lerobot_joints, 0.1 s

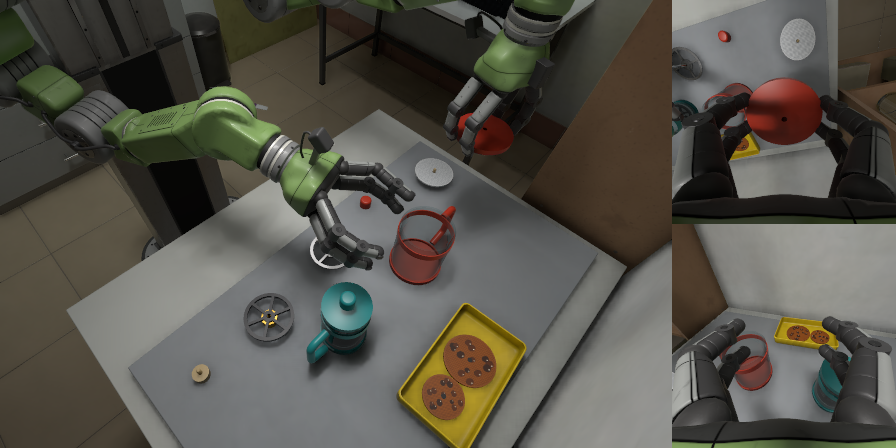R joints -20 -21 74 65 9 -52 108, 673 3 185, 92 28 -28, 29 -96 0, 86, tips 18 -51 147, 18 51 147, -18 51 146, -18 -51 147. L joints 3 61 42 14 70 -159 -39, 673 232 214, 0 0 -100, 26 97 0, 74, tips 18 46 147, 18 -44 147, -18 -46 147, -18 45 147. Torso joints 683. Base. Camera 825 -265 600, -39 44 -81, 71 70 4
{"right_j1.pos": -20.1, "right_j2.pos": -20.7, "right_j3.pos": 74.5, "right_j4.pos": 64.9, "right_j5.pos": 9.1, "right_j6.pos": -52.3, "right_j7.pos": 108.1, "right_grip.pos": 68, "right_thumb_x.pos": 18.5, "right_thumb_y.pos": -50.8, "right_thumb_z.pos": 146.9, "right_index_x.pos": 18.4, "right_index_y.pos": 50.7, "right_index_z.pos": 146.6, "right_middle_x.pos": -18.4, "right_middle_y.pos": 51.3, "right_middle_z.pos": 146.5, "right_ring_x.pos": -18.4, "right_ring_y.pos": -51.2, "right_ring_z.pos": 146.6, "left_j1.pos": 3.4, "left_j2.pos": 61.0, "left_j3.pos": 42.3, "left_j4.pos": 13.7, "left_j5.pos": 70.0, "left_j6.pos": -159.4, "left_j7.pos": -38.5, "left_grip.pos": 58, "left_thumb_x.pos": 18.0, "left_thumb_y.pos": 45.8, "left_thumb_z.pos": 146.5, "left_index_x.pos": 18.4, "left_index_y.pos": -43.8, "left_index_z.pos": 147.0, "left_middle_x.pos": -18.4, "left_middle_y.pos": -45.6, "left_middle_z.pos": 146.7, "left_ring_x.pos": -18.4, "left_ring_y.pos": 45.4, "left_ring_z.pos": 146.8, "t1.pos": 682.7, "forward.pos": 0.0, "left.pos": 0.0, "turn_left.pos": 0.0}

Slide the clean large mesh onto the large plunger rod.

{"right_j1.pos": -22.3, "right_j2.pos": -28.8, "right_j3.pos": 75.1, "right_j4.pos": 71.9, "right_j5.pos": 12.3, "right_j6.pos": -49.1, "right_j7.pos": 103.3, "right_grip.pos": 68, "right_thumb_x.pos": 18.5, "right_thumb_y.pos": -50.5, "right_thumb_z.pos": 146.9, "right_index_x.pos": 18.4, "right_index_y.pos": 51.4, "right_index_z.pos": 146.6, "right_middle_x.pos": -18.4, "right_middle_y.pos": 51.0, "right_middle_z.pos": 146.5, "right_ring_x.pos": -18.4, "right_ring_y.pos": -51.8, "right_ring_z.pos": 147.0, "left_j1.pos": 3.4, "left_j2.pos": 61.1, "left_j3.pos": 42.0, "left_j4.pos": 14.0, "left_j5.pos": 69.9, "left_j6.pos": -159.2, "left_j7.pos": -38.7, "left_grip.pos": 47, "left_thumb_x.pos": 18.1, "left_thumb_y.pos": 39.1, "left_thumb_z.pos": 146.7, "left_index_x.pos": 21.4, "left_index_y.pos": -34.7, "left_index_z.pos": 146.8, "left_middle_x.pos": -15.4, "left_middle_y.pos": -32.5, "left_middle_z.pos": 145.7, "left_ring_x.pos": -15.4, "left_ring_y.pos": 33.4, "left_ring_z.pos": 146.7, "t1.pos": 682.7, "forward.pos": 0.1, "left.pos": 0.0, "turn_left.pos": 0.0}
